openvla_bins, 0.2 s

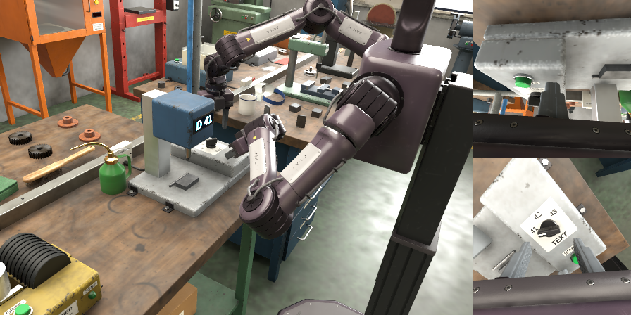R -76 -107 1294, -7 87 49, 92 -13 37, 62. L -23 -9 1247, -59 35 72, -65 33 -69, 0. Camera 704, 8 -87 -49

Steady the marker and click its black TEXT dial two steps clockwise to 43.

122 132 132 129 112 121 143 128 128 128 128 128 128 2
